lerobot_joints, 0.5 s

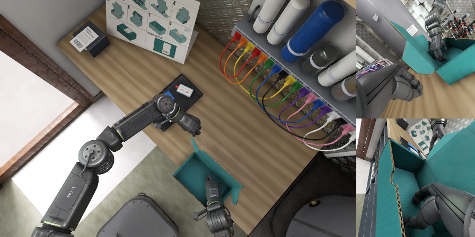R joints 61 31 -83 94 47 -47 24, 537 -21 16, 6 1 -100, 69 72 4, 38, tips 13 14 104, 20 65 106, 5 65 105, -8 33 56, -18 33 50. L joints 71 30 -74 38 133 -68 -87, 647 178 99, 8 -34 -94, -20 92 -34, 0, tips 13 -34 105, 20 -42 106, 6 -42 106, -8 -34 55, -18 -33 50. Torso joints 708. Base. Camera 492 118 1059, 16 15 -98, 70 -72 0
{"right_j1.pos": 60.9, "right_j2.pos": 31.3, "right_j3.pos": -83.4, "right_j4.pos": 94.2, "right_j5.pos": 47.3, "right_j6.pos": -46.5, "right_j7.pos": 24.2, "right_grip.pos": 47, "right_thumb_x.pos": 12.9, "right_thumb_y.pos": 14.1, "right_thumb_z.pos": 104.2, "right_index_x.pos": 19.9, "right_index_y.pos": 65.0, "right_index_z.pos": 105.6, "right_middle_x.pos": 4.9, "right_middle_y.pos": 64.9, "right_middle_z.pos": 105.3, "right_ring_x.pos": -8.4, "right_ring_y.pos": 33.4, "right_ring_z.pos": 55.7, "right_little_x.pos": -17.7, "right_little_y.pos": 32.8, "right_little_z.pos": 50.4, "left_j1.pos": 71.0, "left_j2.pos": 29.7, "left_j3.pos": -73.6, "left_j4.pos": 38.2, "left_j5.pos": 132.7, "left_j6.pos": -68.5, "left_j7.pos": -86.9, "left_grip.pos": 0, "left_thumb_x.pos": 13.0, "left_thumb_y.pos": -33.8, "left_thumb_z.pos": 104.7, "left_index_x.pos": 20.3, "left_index_y.pos": -42.4, "left_index_z.pos": 105.6, "left_middle_x.pos": 5.7, "left_middle_y.pos": -42.2, "left_middle_z.pos": 105.7, "left_ring_x.pos": -8.4, "left_ring_y.pos": -33.8, "left_ring_z.pos": 55.2, "left_little_x.pos": -18.0, "left_little_y.pos": -32.6, "left_little_z.pos": 49.9, "t1.pos": 708.1, "forward.pos": 0.0, "left.pos": 0.0, "turn_left.pos": 0.0}

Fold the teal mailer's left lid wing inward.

{"right_j1.pos": 59.7, "right_j2.pos": 31.4, "right_j3.pos": -83.6, "right_j4.pos": 93.6, "right_j5.pos": 46.0, "right_j6.pos": -44.8, "right_j7.pos": 24.3, "right_grip.pos": 47, "right_thumb_x.pos": 15.3, "right_thumb_y.pos": 14.1, "right_thumb_z.pos": 104.9, "right_index_x.pos": 19.9, "right_index_y.pos": 65.0, "right_index_z.pos": 105.5, "right_middle_x.pos": 5.7, "right_middle_y.pos": 65.5, "right_middle_z.pos": 105.0, "right_ring_x.pos": -8.5, "right_ring_y.pos": 33.4, "right_ring_z.pos": 55.6, "right_little_x.pos": -17.5, "right_little_y.pos": 32.7, "right_little_z.pos": 50.5, "left_j1.pos": 69.7, "left_j2.pos": 36.9, "left_j3.pos": -76.6, "left_j4.pos": 55.2, "left_j5.pos": 133.2, "left_j6.pos": -61.7, "left_j7.pos": -81.6, "left_grip.pos": 0, "left_thumb_x.pos": 13.5, "left_thumb_y.pos": -49.0, "left_thumb_z.pos": 97.9, "left_index_x.pos": 17.6, "left_index_y.pos": -34.0, "left_index_z.pos": 102.1, "left_middle_x.pos": 3.9, "left_middle_y.pos": -35.2, "left_middle_z.pos": 101.7, "left_ring_x.pos": -8.4, "left_ring_y.pos": -33.8, "left_ring_z.pos": 52.0, "left_little_x.pos": -16.6, "left_little_y.pos": -32.6, "left_little_z.pos": 46.3, "t1.pos": 706.4, "forward.pos": 0.0, "left.pos": 0.0, "turn_left.pos": 0.0}
